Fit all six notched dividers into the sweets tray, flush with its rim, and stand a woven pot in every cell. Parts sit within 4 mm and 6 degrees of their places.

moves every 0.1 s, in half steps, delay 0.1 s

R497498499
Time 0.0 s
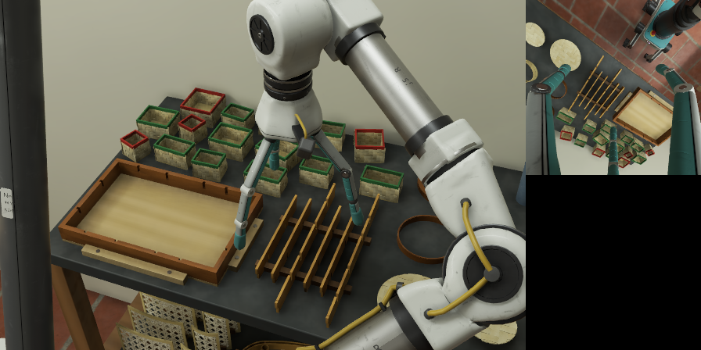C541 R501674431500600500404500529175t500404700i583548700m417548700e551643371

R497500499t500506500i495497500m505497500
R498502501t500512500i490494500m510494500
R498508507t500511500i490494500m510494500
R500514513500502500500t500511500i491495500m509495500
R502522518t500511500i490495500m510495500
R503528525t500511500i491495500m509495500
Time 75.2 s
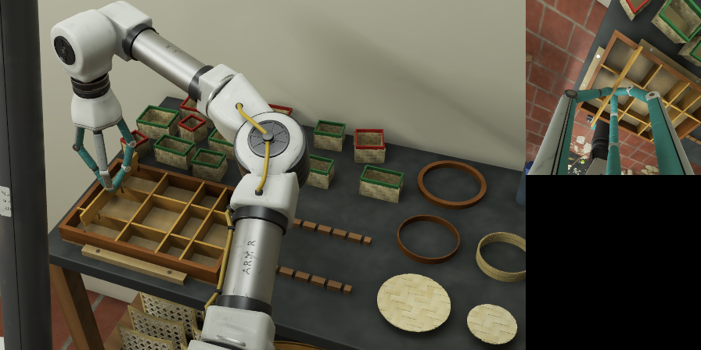C541 R421712487497600497593502462000t500493699i504504699m496504699e495658439

R497508499
R497508499
R497510499
R497508499
R497506499
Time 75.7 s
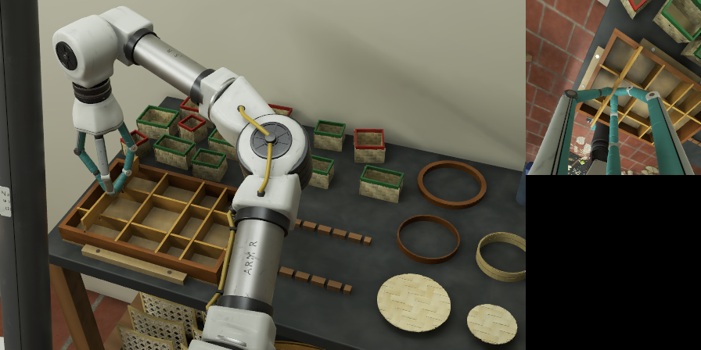C541 R421714487497600497593502462000t500493699i504504699m496504699e495659440

hold
hold
hold
R499506498e502500499
R499514498
R499516498
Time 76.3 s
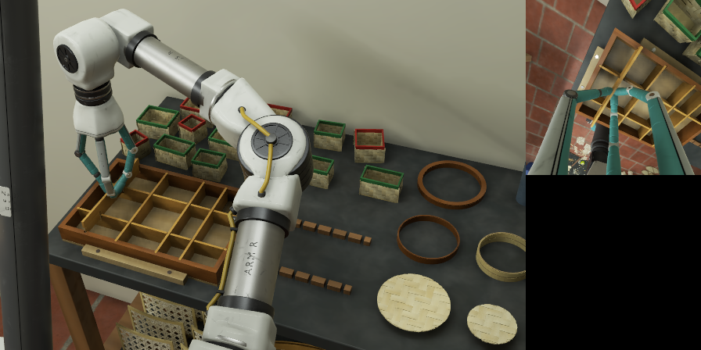C541 R421715487497600497593502462000t500493699i504504699m496504699e495659439

R497516499
R497510499
hold
hold
R497498499
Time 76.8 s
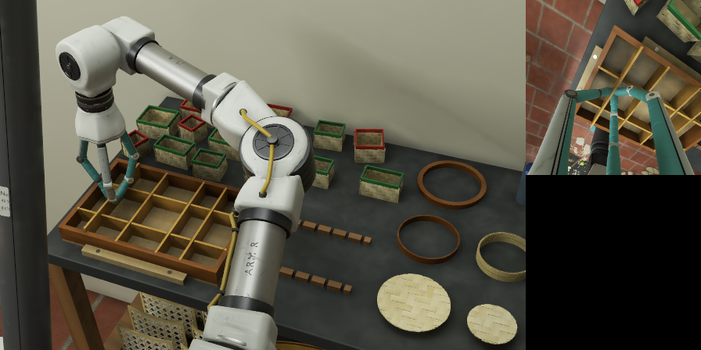C541 R421718487497600497593502462000t500493699i504504699m496504699e496660440

hold
R497498499502500499500
R497502497
R497506497504500499500
R497508497506500498500
R496506495506500498500
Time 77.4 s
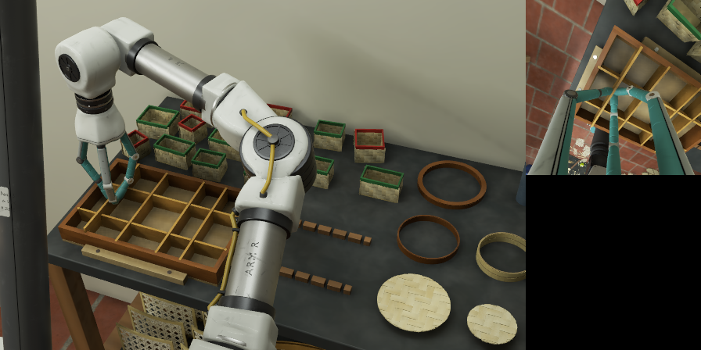C541 R421719487498600499593502462000t500493699i504504699m496504699e496660439

R497502497
hold
hold
hold
Rt500515494i483489492m517489492
R497500497t500505499i494496498m506496498
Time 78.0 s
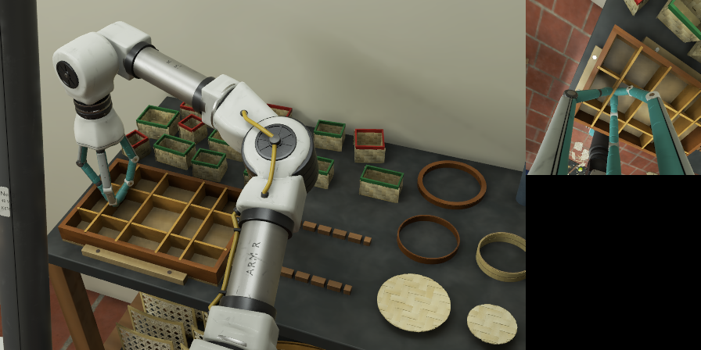C541 R421720487498600501593502462000t500493699i504504699m496504699e497660439

Rt500499500i501500500m499500500
R497496499t500499500i501500500m499500500
R497484499t500499499i501501499m499501499
R499468498t500498499i502501499m498501499
R502446499502502499500t500496500i504502500m495502500
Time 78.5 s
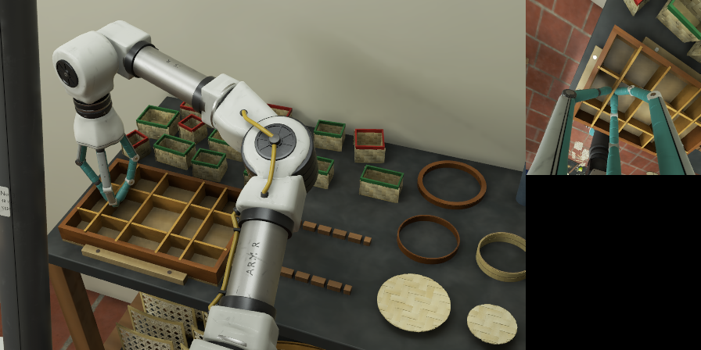C541 R421718487498600501593502462006t500489699i507506699m494506699e496659439

R511430502502508499500t500496500i505501500m495502500
R534438511499522498500i504501501m496501501
R558458519499536498500
R580484526497546499500
R584500527497548499500
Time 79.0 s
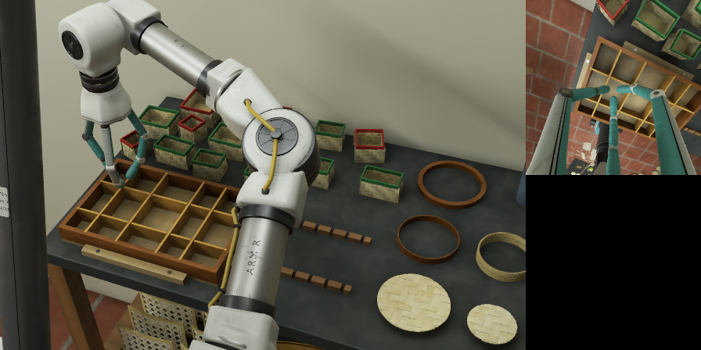C541 R430707490499600501584501446015t500485699i512507700m488507700e500654436

R567512520499540498500
R541518513499526498500
R518514504
R504508500499504498500
hold
